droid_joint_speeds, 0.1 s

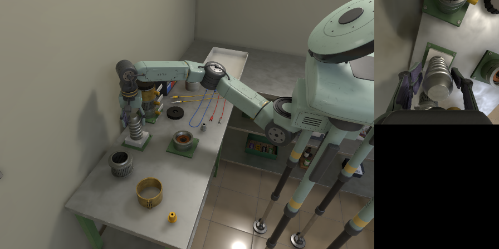R joints 25 106 -85 66 -77 101 -67, 833 101 110, 0 0 -100, -94 -34 0, 67. Torso joints 618. Base. Camera 367 806 822, 23 -71 -66, -95 -32 3

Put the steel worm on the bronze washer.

[-0.02, -0.01, -0.01, -0.03, 0.00, 0.01, -0.02, 0.75, 0.000, 0.000, 0.000, 0.00]
